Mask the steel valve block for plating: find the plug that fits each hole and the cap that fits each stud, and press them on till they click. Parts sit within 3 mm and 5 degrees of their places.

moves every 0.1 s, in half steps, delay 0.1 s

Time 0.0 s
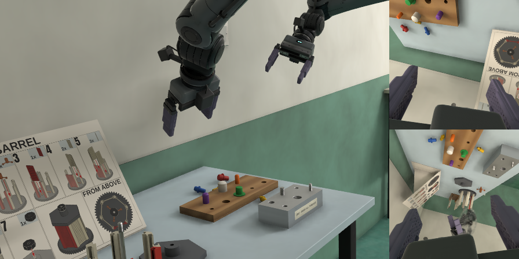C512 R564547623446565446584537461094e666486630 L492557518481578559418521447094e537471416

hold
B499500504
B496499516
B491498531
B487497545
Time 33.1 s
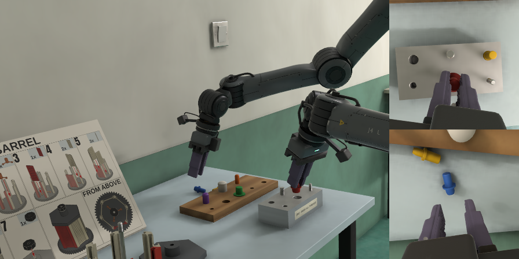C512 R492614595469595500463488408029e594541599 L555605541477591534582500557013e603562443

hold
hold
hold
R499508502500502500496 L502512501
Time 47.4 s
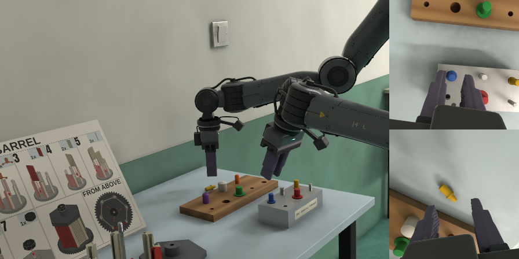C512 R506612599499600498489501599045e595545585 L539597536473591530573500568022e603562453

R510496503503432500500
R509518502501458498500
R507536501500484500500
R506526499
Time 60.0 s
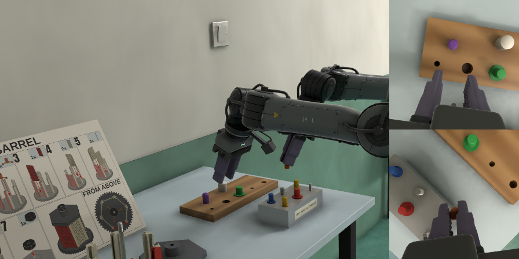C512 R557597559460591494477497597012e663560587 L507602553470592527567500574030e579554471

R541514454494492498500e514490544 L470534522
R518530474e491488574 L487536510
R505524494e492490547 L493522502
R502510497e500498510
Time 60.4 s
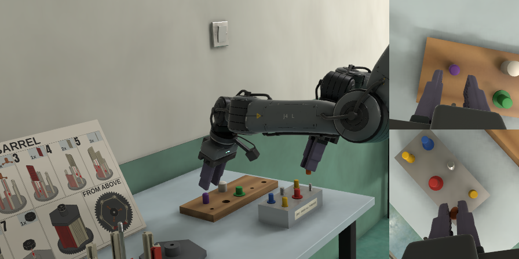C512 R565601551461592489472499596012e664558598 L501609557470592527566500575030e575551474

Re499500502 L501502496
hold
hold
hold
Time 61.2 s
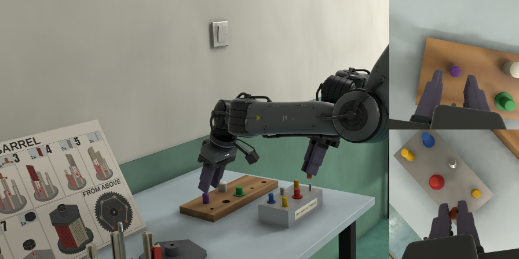C512 R565603550461592489472500596012e662557602 L501609556470592527566500575030e575551474

R502518501
hold
hold
R498502499
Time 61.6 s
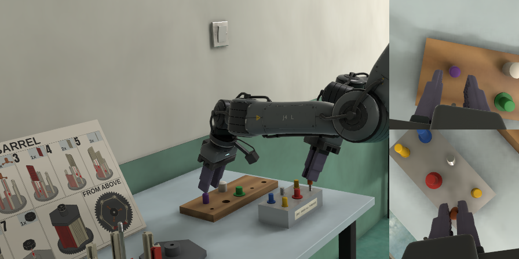C512 R566607551461592489472500596012e661556605 L501609557470592527566500575030e575551474

hold
R500500500 L499502502
R500506500 L495520506
R500514500 L490536513
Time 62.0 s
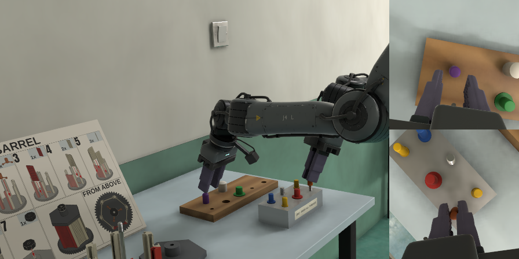C512 R566607551461592489472500596012e661556606 L501610557470592527566500575030e574550474

R498516499 L490538513
R500516500 L493528509
R498516499 L495516504
R498514499
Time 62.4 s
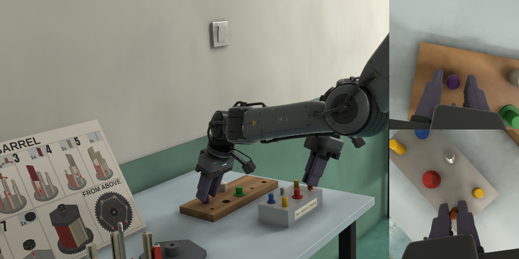C512 R566610551461592489472500596012e659555608 L499617559470592527566500575030e572548477

R497516498
R497518498
R497518498498500499500
R497516498
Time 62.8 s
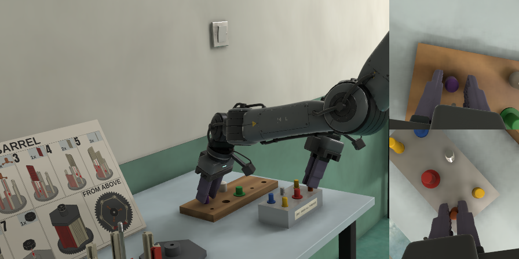C512 R566611551461591489472500596012e659555609 L499617560470592527566500575030e572548478

R497506498
R498496499
R498494499
hold
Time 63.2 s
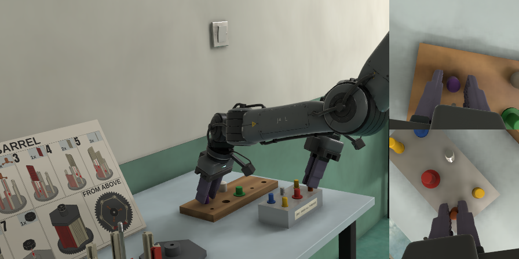C512 R566611551461592489472500596012e660555608 L498617559470592527566500575030e572548477

hold
hold
R498494499499500502511 L500500500500500500469
hold
hold
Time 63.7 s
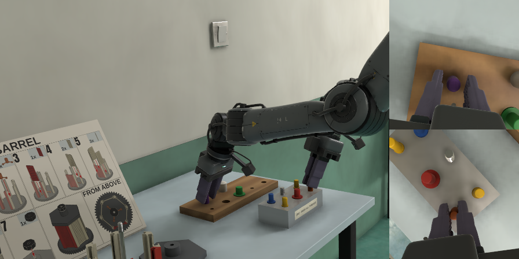C512 R566611551461591489472500596012e660555608 L499617559470592527566500575030e572548477

hold
hold
hold
hold
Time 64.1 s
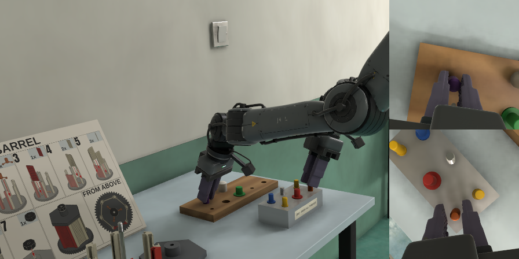C512 R565610550461591488472500596023e660555608 L499617559470592527566500575016e572548477

hold
R503494500 L500488500500502500500e495498494
R503478500 L500466500
R503466502 L508446499500504500500
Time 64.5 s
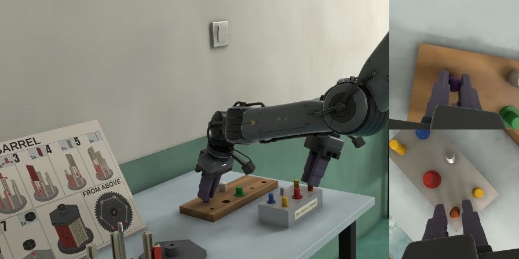C512 R566606551461591488472501596023e661555607 L499612559470591527567500574016e571548476

R507462511500504500500 L526436495500508500500
R515466527501510498500 L552446485500510500500
R521474544501514498500 L577466479500510500500
R525480552500518500500 L594482474498510499500
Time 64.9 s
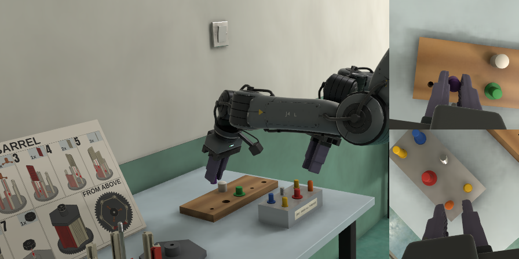C512 R569600558460591491480501598023e669556598 L512602556472591530572500569016e580554471

R525484555500518500500 L598486475498510499500
R519486548501516498500 L595486475500510500500
R513488533501512498500 L594486474500512500500
R506492518500508500500 L597488474498512499500
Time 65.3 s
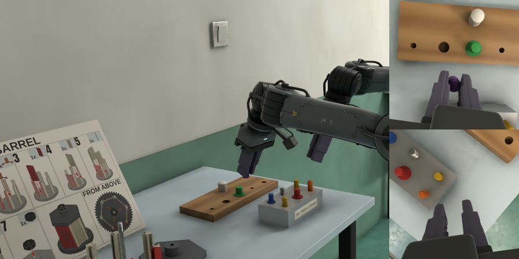C512 R573597566460592495490501600023e677555591 L531599551474591532577500564016e595561463

R503498510 L595488475498510499500
L576502483500508500500
L546524493501506498500
L520528498
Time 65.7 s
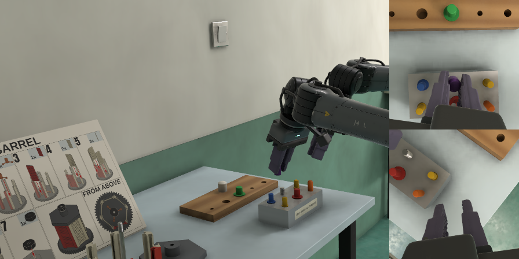C512 R573597567460592496492501600023e678555591 L547599548476591533581500559016e604562455

L507514501
hold
hold
hold
L498516499
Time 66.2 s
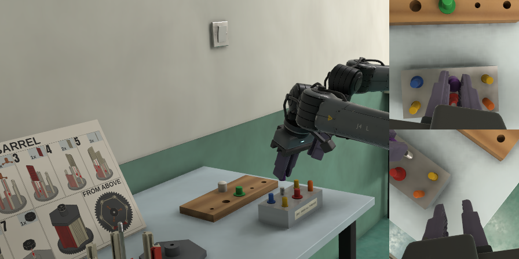C512 R573597567460592496492501600023e678555591 L548601548477591533581499559016e603562454

L498532499
L497530498
L500518500
L500510500
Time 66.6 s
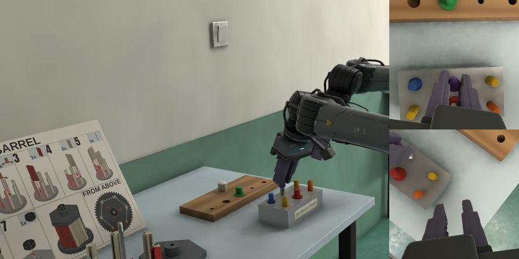C512 R573597567460592496492501600023e678555591 L547606548477591533581500559016e600562451

hold
hold
hold
hold
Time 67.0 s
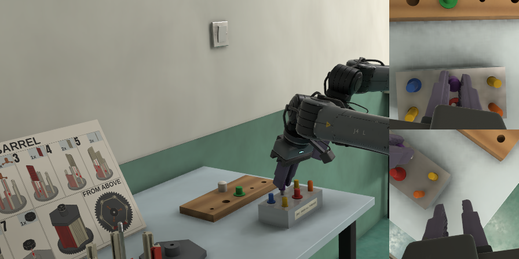C512 R573597567460592496492501600023e678555591 L547607548477591533581499559016e600562451

hold
L500506500
L500514500e485496493
L500516500
L498516499
L500516500
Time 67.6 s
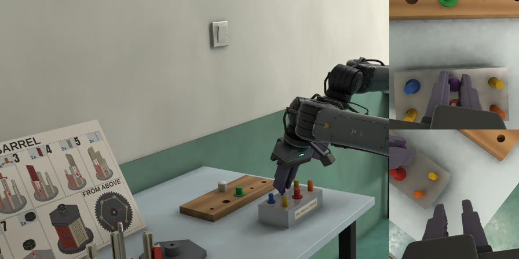C512 R573597567460592496492501600023e678555591 L547610548477591533581499559016e598561449

L499514502
L499518502
L498520503
hold
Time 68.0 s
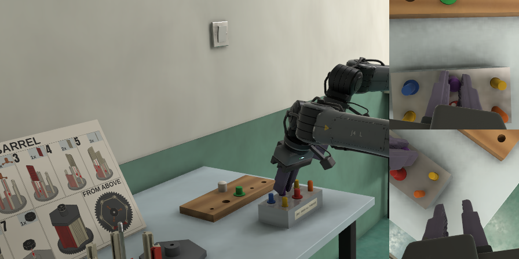C512 R573597567460592496492501600023e678555591 L547611548476591534581500558016e597561449

L499518502
L498508499
L498498499
L498496499
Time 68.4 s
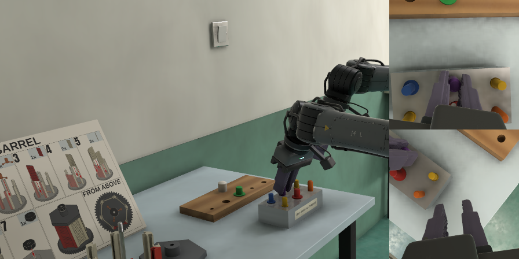C512 R573597568460592496492500600023e678555591 L547611548476591534581499558016e597561449

hold
hold
L498496499497500500511
hold
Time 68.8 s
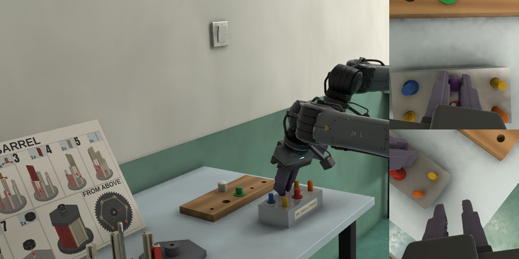C512 R573597568460592496492501600023e678555591 L547611548477591533581500558016e597561449

hold
hold
L503496500
L504476498
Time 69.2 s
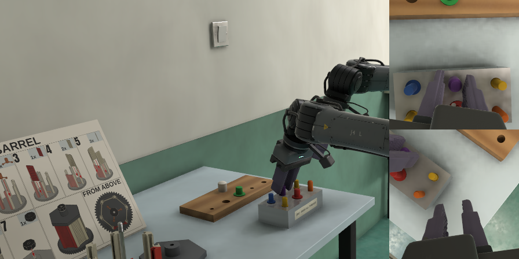C512 R573597567460592496492501600023e678555591 L547610548476592533581500558027e598561449

L503456490502498501500
L503454467508494506500
L503462444516490512500
L501472437522486517500e470468365
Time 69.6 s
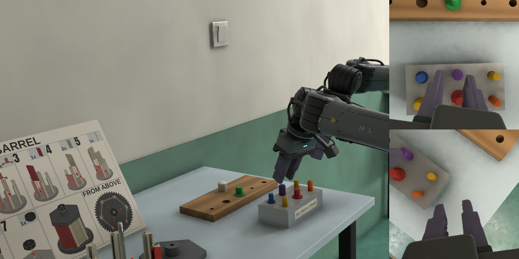C512 R573597568460592496492501600023e678555591 L548601541470588537578500562027e601561440

L497474442530482521500e439444356
L498474435530482521500e440430365
L501474417524484518500e477432383
L511478420509492507500e498444412
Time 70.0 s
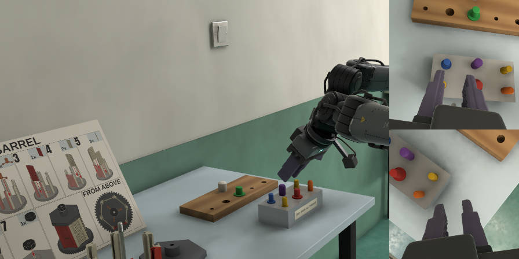C512 R573597567460592496492501600023e678555591 L548594526453574548570499571027e592548411

L522486436494504495500e482450438
L522490449484512488500e466454456
Re498498516 L522492456481514485500e468466475
L524494460481514485500e470480497
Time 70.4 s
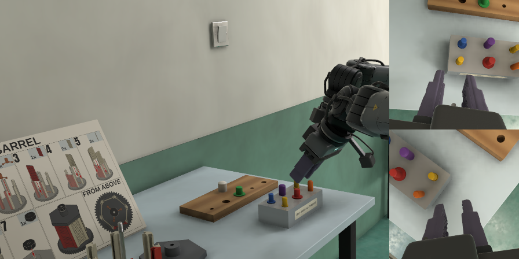C512 R573597567460592496492501600023e678555591 L553591514461581544574499567027e588538401

L522496462481512485500e465492513
Re498496516 L520496462481512485500e456498527
L515496458481510488500e452492523
L516494454485508491500e461480508
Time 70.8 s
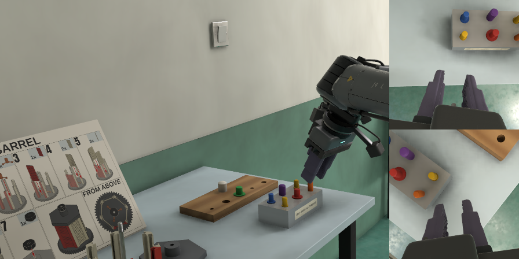C512 R573597567460592496492500600023e678555591 L558590506473589537580500560027e579536403

L512496461489504491500e476482499
L506500479494502495500
hold
hold
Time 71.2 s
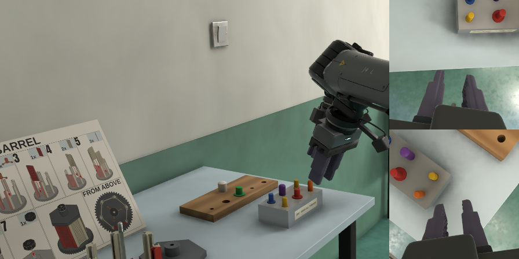C512 R573597567460592496492501600023e678555592 L560589501477592533581500558027e576533402

hold
hold
hold
hold
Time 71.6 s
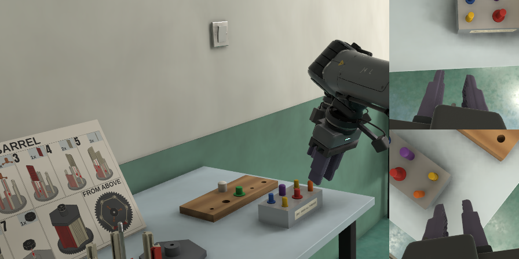C512 R573597567460592496492501600023e678555592 L560589501477592533581500558027e576533403

hold
hold
hold
hold
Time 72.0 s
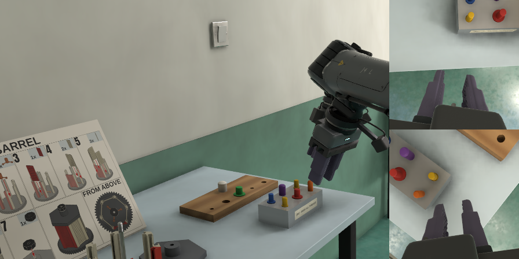C512 R573597567460592496492501600023e678555592 L560589501477592533581500558027e576533403

done
